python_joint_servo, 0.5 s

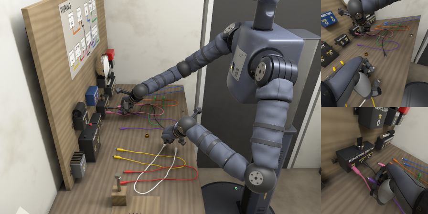R joints 44 24 -61 78 7 -90 126, 631 -219 31, 33 9 -94, 28 -96 0, 0, tips 17 39 105, 18 61 107, 6 44 63, -10 43 56, -22 42 51. L joints 11 37 -43 121 46 -60 14, 359 51 48, -23 -25 -94, -74 67 1, 15, tips 17 -25 107, 17 -68 108, 6 -43 74, -10 -40 66, -21 -39 59. Torso joints 753. Base. Camera 466 983 781, -3 -86 -51, -100 3 1
right.servo_j([0.771, 0.424, -1.063, 1.363, 0.130, -1.571, 2.198])
right.gripper.move(0.000)
right.move_thumb(0.017, 0.039, 0.105)
right.move_index(0.018, 0.061, 0.107)
right.move_middle(0.006, 0.044, 0.063)
right.move_ring(-0.010, 0.043, 0.056)
right.move_little(-0.022, 0.042, 0.051)
left.servo_j([0.190, 0.651, -0.745, 2.104, 0.809, -1.050, 0.247])
left.gripper.move(0.015)
left.move_thumb(0.017, -0.025, 0.107)
left.move_index(0.017, -0.068, 0.108)
left.move_middle(0.006, -0.043, 0.074)
left.move_ring(-0.010, -0.040, 0.066)
left.move_little(-0.021, -0.039, 0.059)
torso.move(0.753)
base.move(0.000, 0.000, 0.000)

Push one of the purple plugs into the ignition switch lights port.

right.servo_j([0.780, 0.488, -1.009, 1.387, 0.144, -1.638, 2.288])
right.move_thumb(0.019, 0.048, 0.100)
right.move_index(0.020, 0.053, 0.102)
right.move_middle(0.006, 0.044, 0.064)
right.move_ring(-0.010, 0.044, 0.056)
left.servo_j([0.190, 0.651, -0.745, 2.103, 0.810, -1.049, 0.246])
left.move_thumb(0.018, -0.025, 0.107)
left.move_index(0.017, -0.069, 0.108)
left.move_middle(0.006, -0.044, 0.073)
left.move_little(-0.021, -0.039, 0.060)
